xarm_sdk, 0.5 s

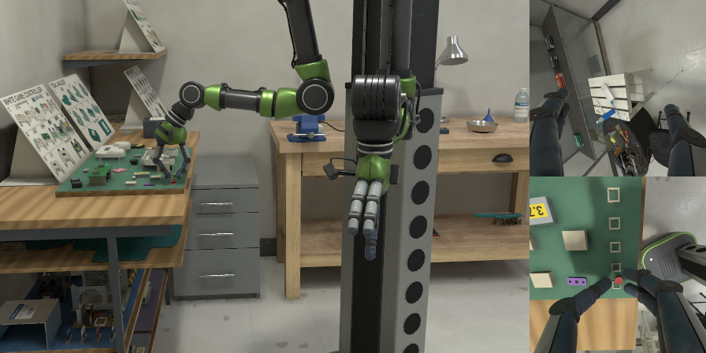R 344 -401 51, 0 0 -100, -93 37 0, 15, tips 0 -17 145, 12 16 147, -12 15 146. L 346 470 131, 43 40 -81, -60 -54 -59, 126, tips 0 75 145, 12 -74 147, -12 -74 147. Base. Camera 927 1158 474, -48 -84 -26, -87 50 -1
right.set_servo_cartesian([344.3, -400.7, 51.4, -180.0, 0.1, -111.9])
right.set_gripper_position(103)
right.move_thumb(0.0, -16.9, 145.3)
right.move_index(11.5, 15.6, 146.8)
right.move_middle(-11.5, 15.3, 146.2)
left.set_servo_cartesian([345.7, 470.2, 130.5, -143.9, 0.6, -47.8])
left.set_gripper_position(850)
left.move_thumb(0.0, 75.2, 145.4)
left.move_index(11.5, -74.1, 146.5)
left.move_middle(-11.5, -74.1, 146.5)
base.move(0.0, 0.0, 0.0)

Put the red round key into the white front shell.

right.set_servo_cartesian([344.3, -400.9, 36.2, -180.1, 0.0, -111.9])
right.set_gripper_position(104)
right.move_thumb(0.0, -16.5, 145.2)
right.move_index(11.5, 14.8, 146.7)
right.move_middle(-11.5, 14.6, 146.2)
left.set_servo_cartesian([345.8, 470.1, 130.6, -143.9, 0.6, -47.8])
base.move(0.0, 0.2, 0.0)
